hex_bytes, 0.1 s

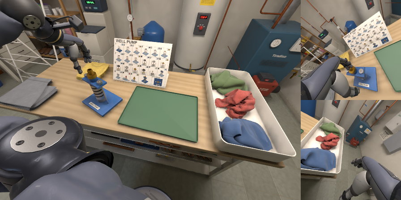R 536 311 107, 0 100 0, 59 0 81, 96, tips 15 -12 123, 21 106 124, 4 106 125, -13 107 122, -28 104 102. L -269 253 430, -1 100 1, -1 1 -100, 63, tips 15 -8 125, 23 -86 126, 7 -85 126, -10 -40 66, -21 -39 59. Base. Head 36 47. Camera 585, 0 73 68, 100 0 0

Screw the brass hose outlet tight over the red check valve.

80080080080080080000080080080080080080080080080080080080080080080080080080080080080058A800800800800800800800800800800800800800800800800800800800800
